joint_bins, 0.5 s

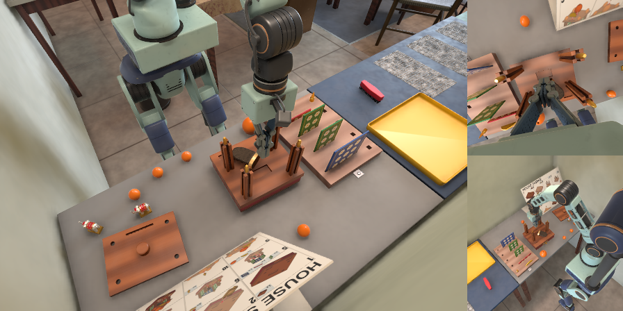R joints -16 34 -11 108 3 35 9, 518 38 125, 7 -7 -100, -8 -99 6, 0. Torso joints 382. Base. Camera 804 -210 629, -50 29 -81, 54 84 -4

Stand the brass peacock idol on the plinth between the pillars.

143 129 143 130 120 138 86 93 128 128 128 128
